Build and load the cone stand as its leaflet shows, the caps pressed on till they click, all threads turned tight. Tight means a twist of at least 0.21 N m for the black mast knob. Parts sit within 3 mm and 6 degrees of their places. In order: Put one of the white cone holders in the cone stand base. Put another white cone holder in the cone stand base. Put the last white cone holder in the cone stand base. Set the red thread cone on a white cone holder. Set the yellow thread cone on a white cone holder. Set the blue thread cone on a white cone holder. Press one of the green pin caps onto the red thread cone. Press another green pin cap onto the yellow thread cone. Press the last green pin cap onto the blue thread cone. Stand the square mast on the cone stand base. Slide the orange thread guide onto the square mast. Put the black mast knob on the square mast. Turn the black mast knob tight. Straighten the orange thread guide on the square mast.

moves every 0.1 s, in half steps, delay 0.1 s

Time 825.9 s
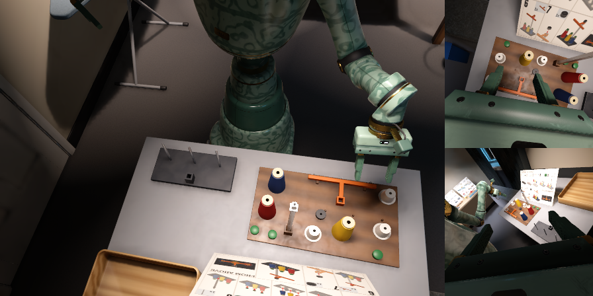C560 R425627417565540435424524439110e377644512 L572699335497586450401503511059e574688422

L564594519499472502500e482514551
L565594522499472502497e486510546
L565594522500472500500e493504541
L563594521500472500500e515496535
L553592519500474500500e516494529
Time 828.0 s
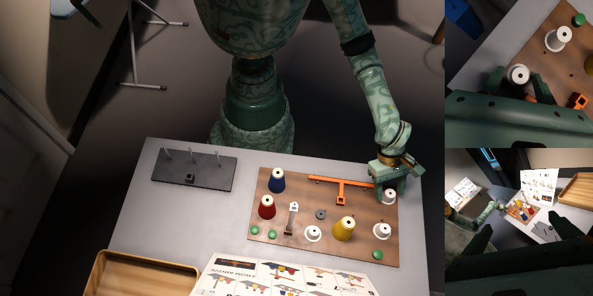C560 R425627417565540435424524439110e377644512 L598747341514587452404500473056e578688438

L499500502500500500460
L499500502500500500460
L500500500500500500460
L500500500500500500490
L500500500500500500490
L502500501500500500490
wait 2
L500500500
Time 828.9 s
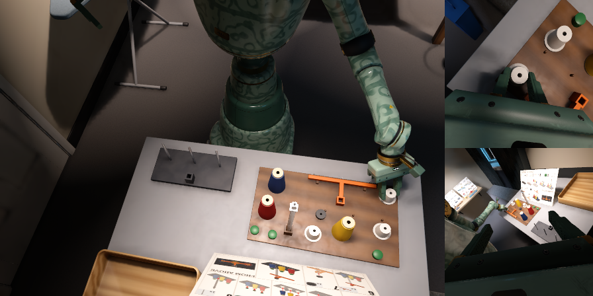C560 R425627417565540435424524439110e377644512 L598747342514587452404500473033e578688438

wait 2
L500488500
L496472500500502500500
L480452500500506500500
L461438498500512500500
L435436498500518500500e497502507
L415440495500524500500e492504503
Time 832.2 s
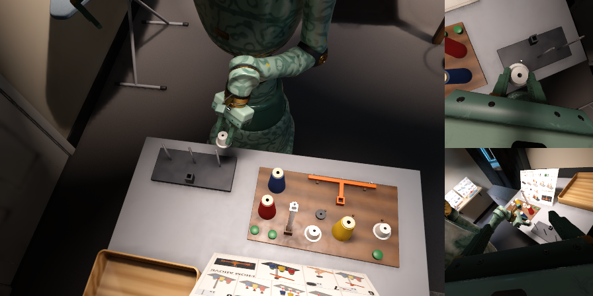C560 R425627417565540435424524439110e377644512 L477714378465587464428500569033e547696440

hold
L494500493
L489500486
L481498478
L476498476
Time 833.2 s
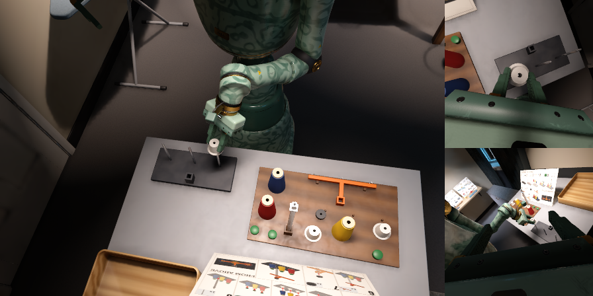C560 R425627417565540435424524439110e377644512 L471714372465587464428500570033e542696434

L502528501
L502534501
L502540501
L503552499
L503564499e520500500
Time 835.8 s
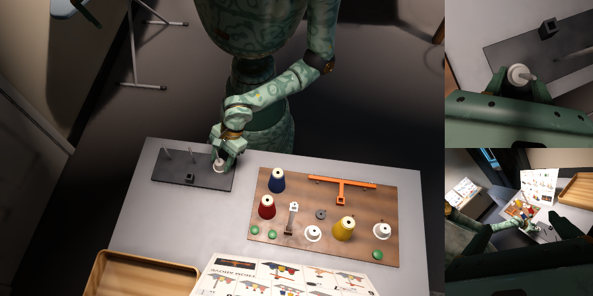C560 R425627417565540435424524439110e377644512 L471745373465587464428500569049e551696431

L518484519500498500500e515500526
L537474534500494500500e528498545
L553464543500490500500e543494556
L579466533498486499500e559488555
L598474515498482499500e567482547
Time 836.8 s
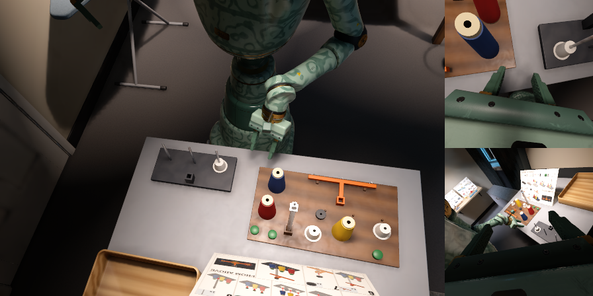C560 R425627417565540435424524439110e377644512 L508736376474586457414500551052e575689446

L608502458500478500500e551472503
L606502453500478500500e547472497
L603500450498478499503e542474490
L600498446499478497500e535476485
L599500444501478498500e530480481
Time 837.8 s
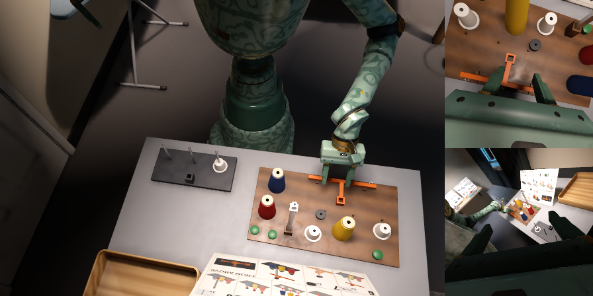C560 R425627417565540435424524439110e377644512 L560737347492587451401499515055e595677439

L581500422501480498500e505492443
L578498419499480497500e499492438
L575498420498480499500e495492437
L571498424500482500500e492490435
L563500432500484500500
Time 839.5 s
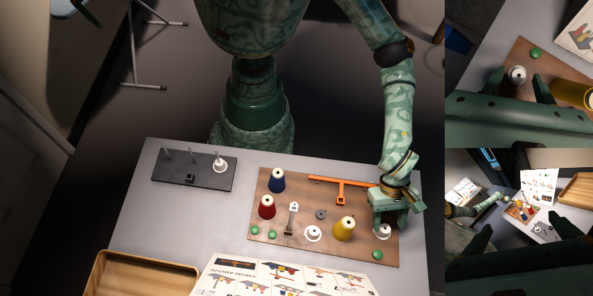C560 R425627417565540435424524439110e377644512 L587740316505587450401500490055e593673412

L497538501
L500524500
L500512500
hold
hold
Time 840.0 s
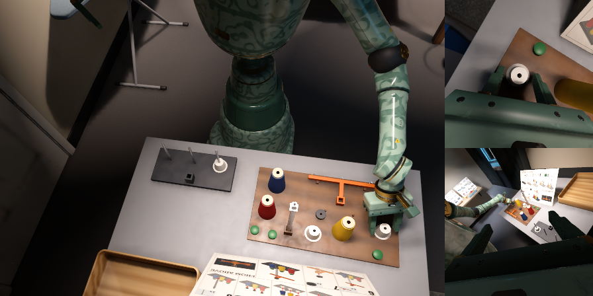C560 R425627417565540435424524439110e377644512 L587747316505587450401500490055e589675411

L499498502500500500460
L499498502500500500460
L500500500500500500463
hold
hold
hold
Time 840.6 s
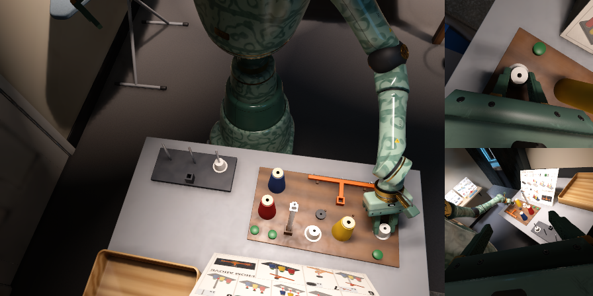C560 R425627417565540435424524439110e377644512 L587747316505587450401500490033e589675411

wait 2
L500488500e502502505
L498472499e508498508
L490446498500504500500e516490507
L479426493500506500500e521482503
L463414486500510500500e519478491
L448410479502512501500e514478482
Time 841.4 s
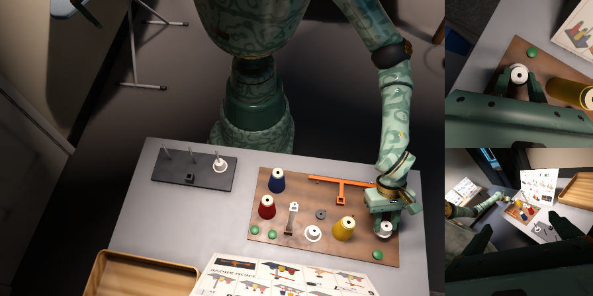C560 R425627417565540435424524439110e377644512 L585737315504586450400500492033e592674412

L433412483502514501500
L424420493499514502500
L413438508499516502500
L404456523500516500500e491502490
L399476534500514500500e484512497
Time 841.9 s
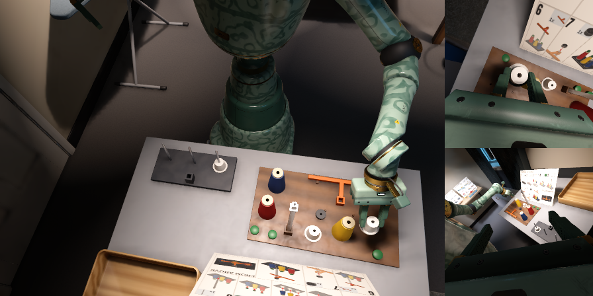C560 R425627417565540435424524439110e377644512 L567717313498586450400500504033e595669408

L398490542502514501500e480518500
L397498549502514501500e478520501
L398500551500514500500e475522502
L399500549500514500500e471524500
L401500550500514500500e466526498
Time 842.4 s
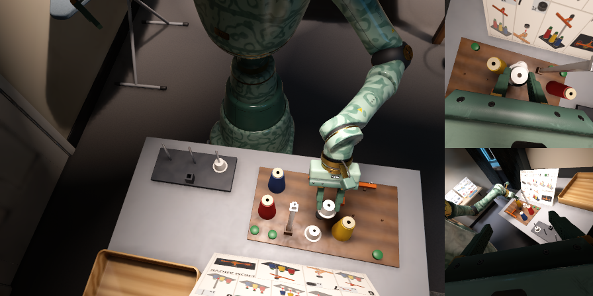C560 R425627417565540435424524439110e377644512 L541714324492586450401500516033e590674408

L401498550500514500500e461528498
L401498550499514502500e455528498
L400500552501514503500e449530497
L400500552502514501500e444530497
L401500550500514500500e437528498
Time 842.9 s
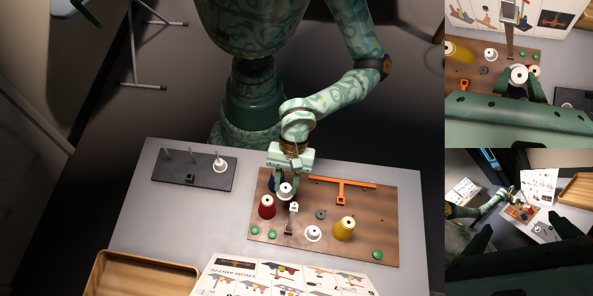C560 R425627417565540435424524439110e377644512 L516714338486586452404500528033e579681408

L401498550500514500500e435528499
L401498550500512500500e431526502
L400500552500512500500e429524503
L401500550499514502500e427520507
L400500552499514502500
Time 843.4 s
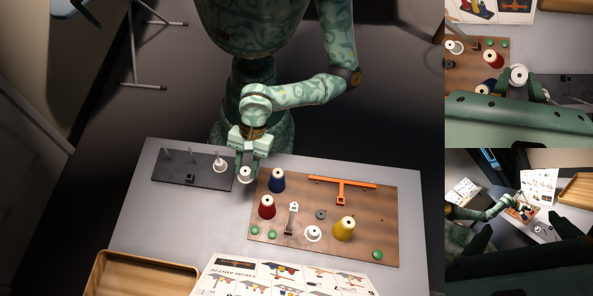C560 R425627417565540435424524439110e377644512 L490714351481587454408501538033e561688408

L403498551500514500500
L404498554500514500500
L409498562500514500500
L419498574499514502500
L442498581501512503500
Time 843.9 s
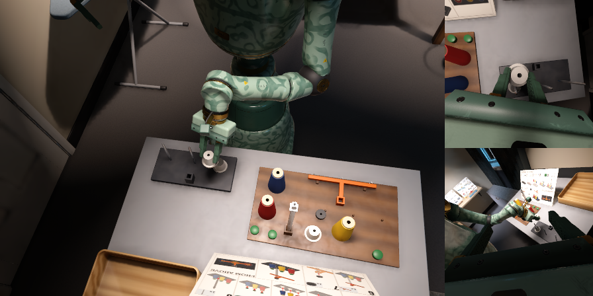C560 R425627417565540435424524439110e377644512 L465714365476587456413501550033e542691410

L462498581502510501500e474512543
L479500563500506500500
L488500541500504500500
L496500520
hold
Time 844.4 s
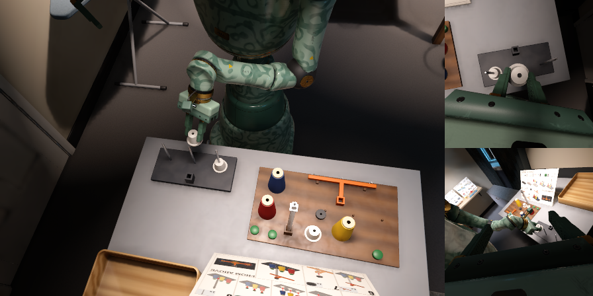C560 R425627417565540435424524439110e377644512 L455714382472586458417500556033e536694418

L500500500
hold
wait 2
L498498495
L491498490
L484500482
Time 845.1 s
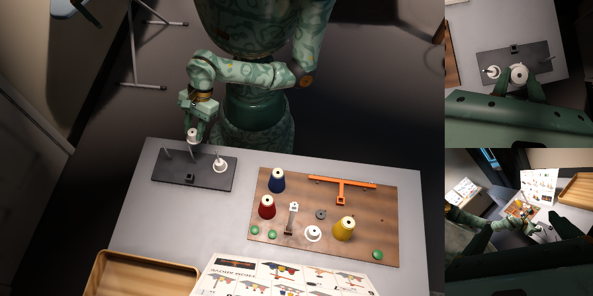C560 R425627417565540435424524439110e377644512 L455714383472587459417500556033e535694418

L480500476
L481498478
L489500486
L494506493
L499516497
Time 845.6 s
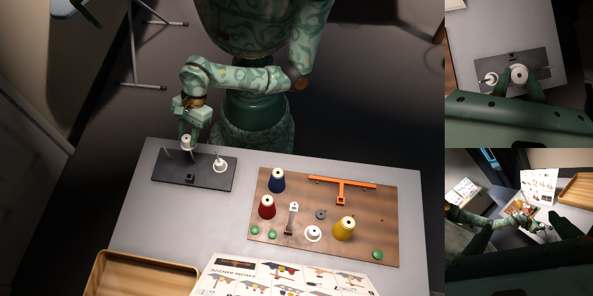C560 R425627417565540435424524439110e377644512 L450714378472587459417500556033e532692415

L500522500
L502528501
L503534499
L503540499
L503552499
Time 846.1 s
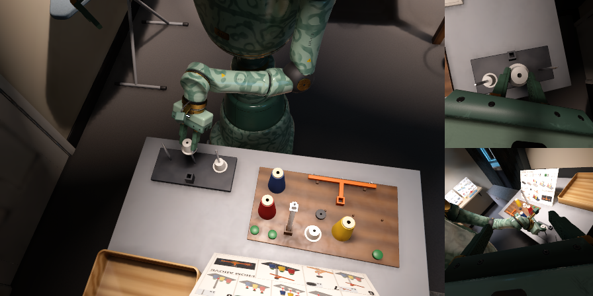C560 R425627417565540435424524439110e377644512 L450720377472587459417500556033e534692413

L503564499
L503570499
L503570499
L503562499
L503552499
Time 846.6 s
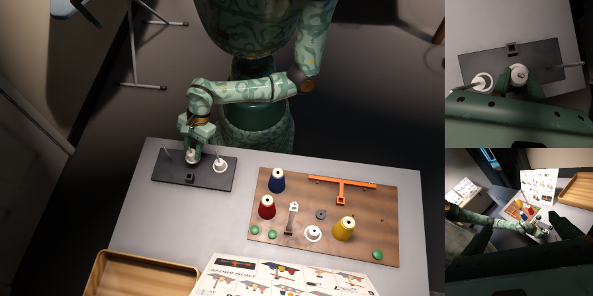C560 R425627417565540435424524439110e377644512 L450737378472587459417499556033e537691411

L503536499
L503522497
L503510497
L503504497498498499516
hold
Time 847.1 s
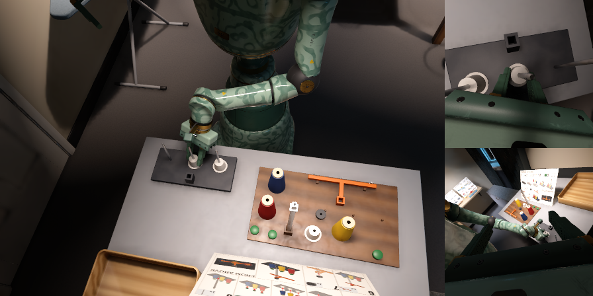C560 R425627417565540435424524439110e377644512 L450745378471587459418499557033e537691411

hold
L499498502
hold
hold
hold
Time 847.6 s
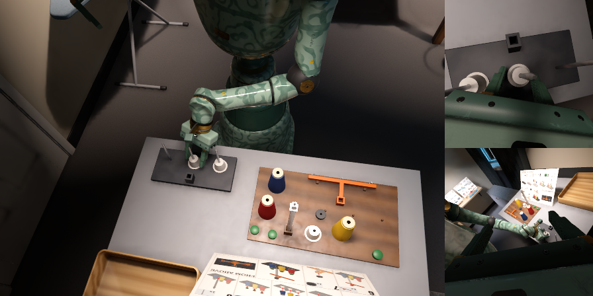C560 R425627417565540435424524439110e377644512 L450746377472586458417500556049e537691411

L507492510
L514484522
L529472539500496500500e527512534
L542460549500494500500
L561446540498492499500
L578440517498490499500
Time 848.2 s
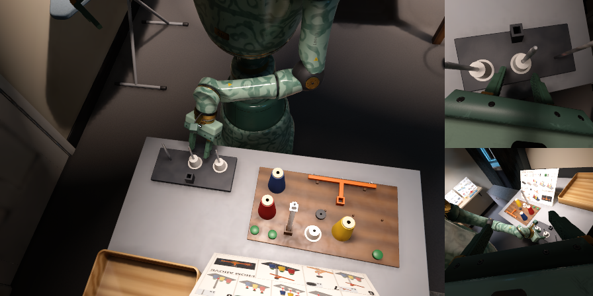C560 R425627417565540435424524439110e377644512 L456740384472587458416499554049e542693417

L585440490498488499500
L588442469500486500503
L590442461500486500500
L590444459498486499500
L591450453498486499500e558486502
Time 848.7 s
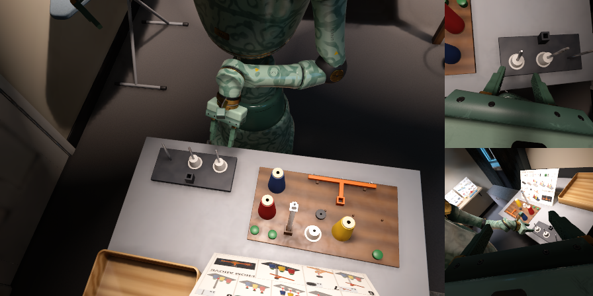C560 R425627417565540435424524439110e377644512 L477725382476586455411499545052e559693421

L592458447498486499500
L592466440498486499500
L590476435498486499503
L588486430498486499500e564462478
L585494426498486499500e561460481
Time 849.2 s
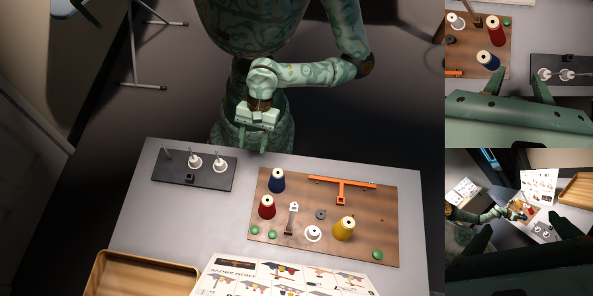C560 R425627417565540435424524439110e377644512 L500715368482585451406499534054e576686418

L582502423498486499500e555460480
L578510419498488499500e546462481
L572520416498488499500e533468480
L567526414497486501500e521476478
L560534413497486501500e508484477
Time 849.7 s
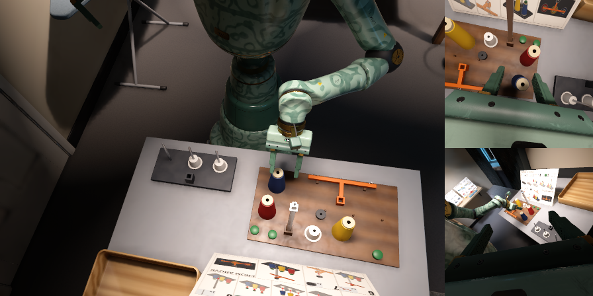C560 R425627417565540435424524439110e377644512 L520716347488585448403500524055e589677412

L554538412498486499500e496490474
L552542413498488499500e488494473
L548546416497488501500e482500472
L541552426497488501500e476506474
L532554442498490499500e472510479
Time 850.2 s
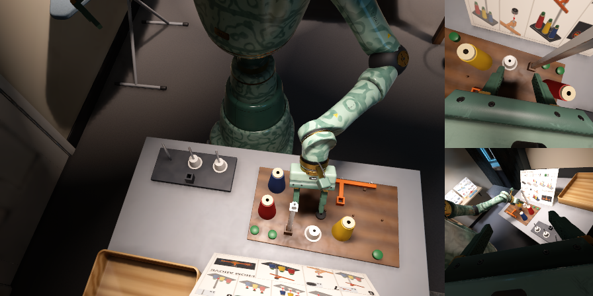C560 R425627417565540435424524439110e377644512 L535727324493584446401500512055e588674406

L519546467e474510489
L506534487500498500500
L500520500
hold
hold
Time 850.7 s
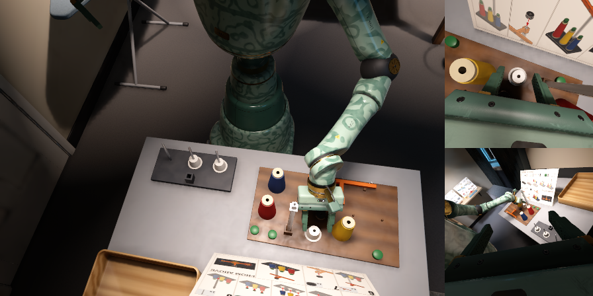C560 R425627417565540435424524439110e377644512 L539737316496584446400500507055e582676402

hold
L497510503
L495522502
L495536502
L495542502
L497536501
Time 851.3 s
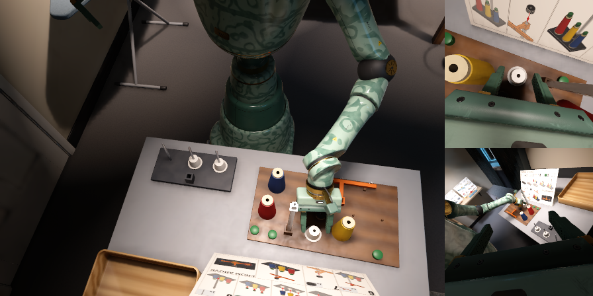C560 R425627417565540435424524439110e377644512 L539742316496584446400500507055e581677403

L499526502498500499500
hold
hold
L500498500
L500500500500500500460
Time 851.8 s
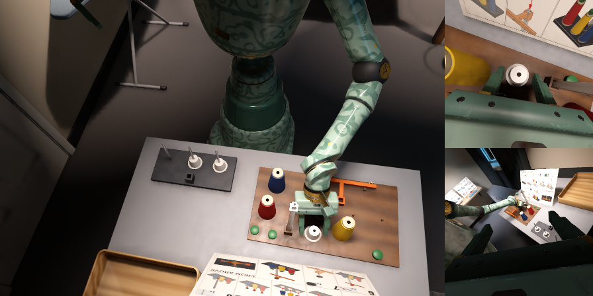C560 R425627417565540435424524439110e377644512 L538747316496584445400500507055e578679403

L500500500500500500460
L500500500500500500460
L500500500500500500490
L500500500500500500490
L502500501500500500490
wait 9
L500488500
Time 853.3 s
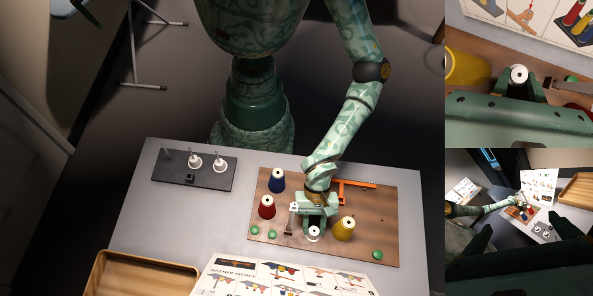C560 R425627417565540435424524439110e377644512 L538748316496584445400500507033e578679403

L498472504
L491450520500502500500
L482434540500506500500e534492522
L471430561500510500500e536494531
L461434577500510500500e532496536
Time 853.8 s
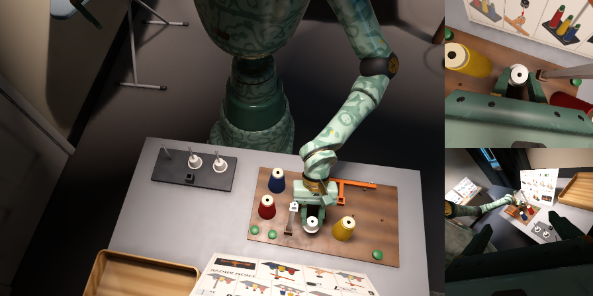C560 R425627417565540435424524439110e377644512 L536736322495584445400500510033e583677405

L458438584500510500500e528496536
L457440586502512501500e520498533
L457440586502512501500e515502531
L457440588500512500500e508506527
L450444587500512500500e496514524
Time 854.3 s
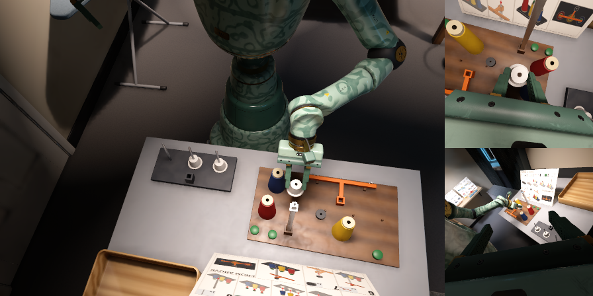C560 R425627417565540435424524439110e377644512 L525720344489584446402500520033e590676414

L442450586501512498500e480522520
L432460584501512498500e461532518
L424470582500512500500e447540520
L415478578502512501500e432546520
L410486574502512501500e420548522
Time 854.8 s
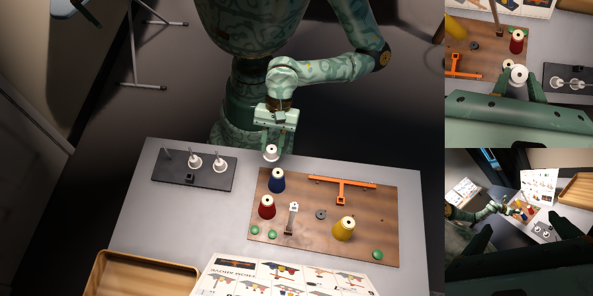C560 R425627417565540435424524439110e377644512 L509710366484584447405500530033e584683420

L405492567500512500500e411544522
L401498561500512500500e408538520
L396498552500512500500e406530515
L395500545499512502500e406522509
L392498535499512502500
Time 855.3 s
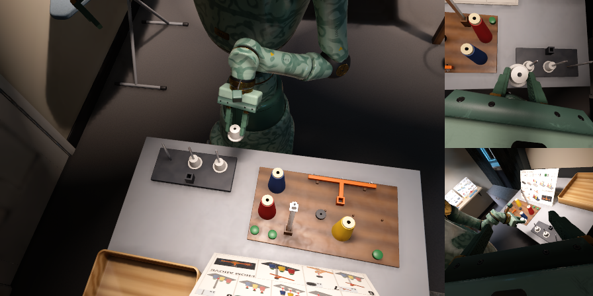C560 R425627417565540435424524439110e377644512 L484708381479584449408501539033e560693425

L391498528502514501500
L388498520502514501500
L387500513499512502500
L389500510499512502500
L391500509501512503500
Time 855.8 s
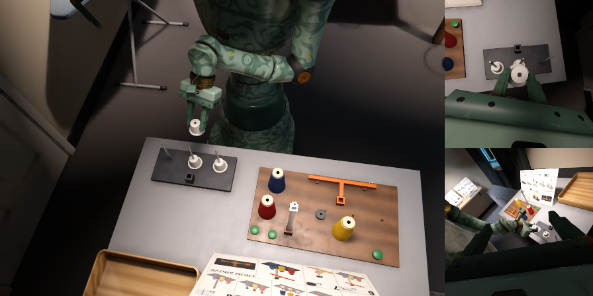C560 R425627417565540435424524439110e377644512 L455708387474584452413501549033e535695424

L398510507502510501500
L415522504500510500500
L449528501
L480530500501504503500
L498520499
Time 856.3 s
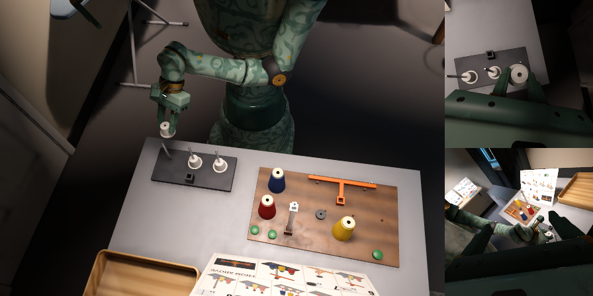C560 R425627417565540435424524439110e377644512 L434713389471584454417501555033e518690418

L503508499
hold
hold
L498500495
L493500486
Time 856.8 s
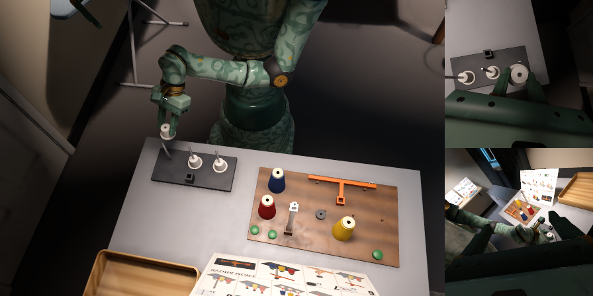C560 R425627417565540435424524439110e377644512 L434715389470584455417500556033e519690417

L485498476
L480498471
L483498475
L488500482
L493506490
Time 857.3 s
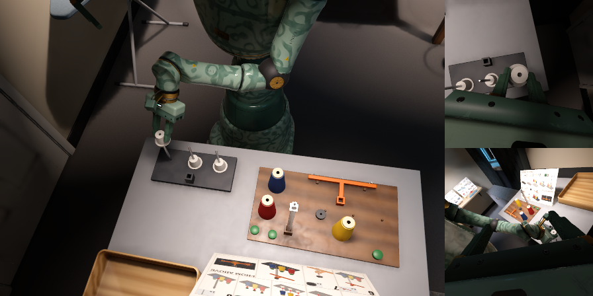C560 R425627417565540435424524439110e377644512 L430715383470584455417500556033e516687413

L499514497
L500522500
L502530501
L503534499
L503540499
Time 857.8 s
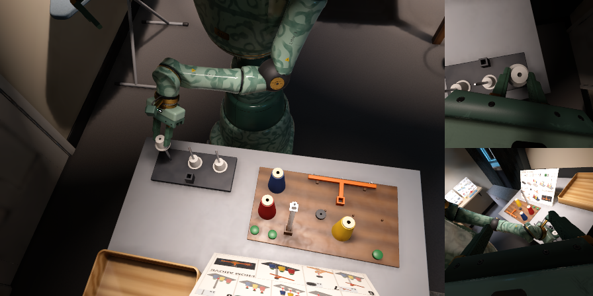C560 R425627417565540435424524439110e377644512 L429720382470584455417500556033e516687412

L503552499
L503564499
L503568499
L503568499
L503560499
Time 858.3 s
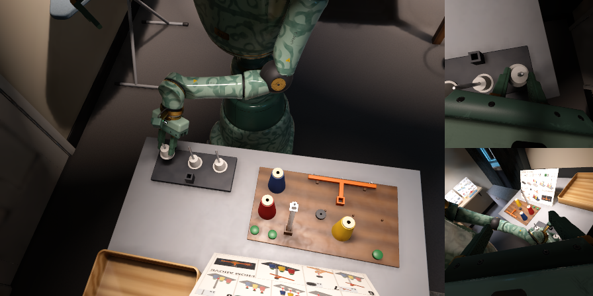C560 R425627417565540435424524439110e377644512 L429735382469584455417500556033e518687411

L503550497
L503536497
L503524497
L503512497
L503504497498500499516
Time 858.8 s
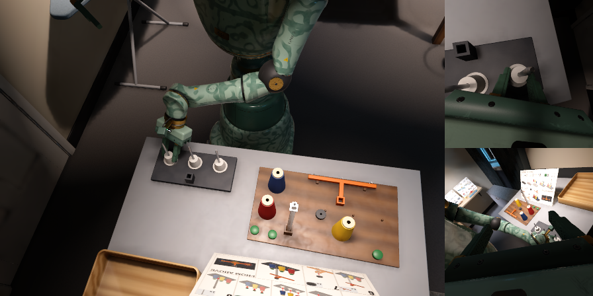C560 R425627417565540435424524439110e377644512 L429746382469584455417499556033e517687411

hold
hold
hold
hold
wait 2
L507492510
